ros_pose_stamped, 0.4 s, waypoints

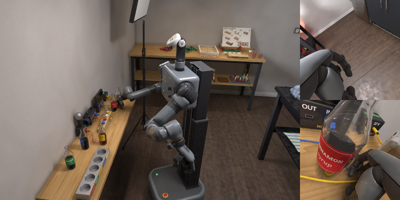R 405 -490 1, 9 16 -98, 43 -90 -11, 9, tips 17 29 108, 26 64 109, 6 44 75, -13 41 67. L 258 581 250, 26 3 -96, 85 -49 22, 10, tips 17 -28 108, 26 -65 109, 6 -44 75, -13 -41 67. Base. Camera 630 1294 1084, -24 -84 -49, -96 28 1
right_pose: {position: {x: 0.4051, y: -0.4897, z: 0.0009}, orientation: {x: -0.972, y: -0.215, z: -0.062, w: 0.068}}
right_gripper: {position: 0.0088}
right_thumb: {thumb_x: 0.0173, thumb_y: 0.0287, thumb_z: 0.1076}
right_index: {index_x: 0.0255, index_y: 0.0639, index_z: 0.1087}
right_middle: {middle_x: 0.0056, middle_y: 0.0440, middle_z: 0.0751}
right_ring: {ring_x: -0.0131, ring_y: 0.0405, ring_z: 0.0669}
left_pose: {position: {x: 0.2582, y: 0.5809, z: 0.2503}, orientation: {x: 0.853, y: 0.504, z: 0.123, w: 0.053}}
left_gripper: {position: 0.0096}
left_thumb: {thumb_x: 0.0170, thumb_y: -0.0282, thumb_z: 0.1078}
left_index: {index_x: 0.0256, index_y: -0.0646, index_z: 0.1089}
left_middle: {middle_x: 0.0056, middle_y: -0.0440, middle_z: 0.0746}
left_ring: {ring_x: -0.0131, ring_y: -0.0405, ring_z: 0.0666}
base: {forward: 0.0000, left: 0.0000, turn_left: 0.000}

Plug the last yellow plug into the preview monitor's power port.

right_pose: {position: {x: 0.4050, y: -0.4897, z: 0.0003}, orientation: {x: -0.972, y: -0.215, z: -0.062, w: 0.068}}
right_gripper: {position: 0.0003}
right_thumb: {thumb_x: 0.0173, thumb_y: 0.0336, thumb_z: 0.1076}
right_index: {index_x: 0.0252, index_y: 0.0556, index_z: 0.1089}
right_middle: {middle_x: 0.0056, middle_y: 0.0447, middle_z: 0.0760}
right_ring: {ring_x: -0.0133, ring_y: 0.0408, ring_z: 0.0663}
left_pose: {position: {x: 0.2584, y: 0.5808, z: 0.2503}, orientation: {x: 0.853, y: 0.504, z: 0.123, w: 0.053}}
left_gripper: {position: 0.0099}
left_thumb: {thumb_x: 0.0169, thumb_y: -0.0281, thumb_z: 0.1078}
left_index: {index_x: 0.0255, index_y: -0.0650, index_z: 0.1085}
left_middle: {middle_x: 0.0056, middle_y: -0.0440, middle_z: 0.0742}
left_ring: {ring_x: -0.0133, ring_y: -0.0409, ring_z: 0.0665}
